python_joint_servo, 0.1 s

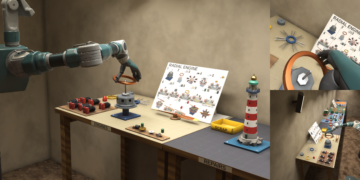R joints 106 51 -102 95 -91 53 -143, 618 -137 1008, -6 18 -98, 97 25 -1, 96, tips 15 -24 116, 21 117 119, 4 114 120, -12 109 120, -28 106 101. Torso joints 639. Base. Camera -400 -2009 1433, 48 85 -22, 87 -50 0
arm.servo_j([1.857, 0.882, -1.787, 1.664, -1.595, 0.931, -2.498])
arm.gripper.move(0.096)
arm.move_thumb(0.015, -0.024, 0.116)
arm.move_index(0.021, 0.117, 0.119)
arm.move_middle(0.004, 0.114, 0.120)
arm.move_ring(-0.012, 0.109, 0.120)
arm.move_little(-0.028, 0.106, 0.101)
torso.move(0.639)
base.move(0.000, 0.000, 0.000)

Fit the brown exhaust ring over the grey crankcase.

arm.servo_j([1.804, 0.890, -1.804, 1.681, -1.652, 0.877, -2.472])
arm.move_thumb(0.014, -0.021, 0.117)
arm.move_index(0.020, 0.098, 0.125)
arm.move_middle(0.005, 0.112, 0.121)
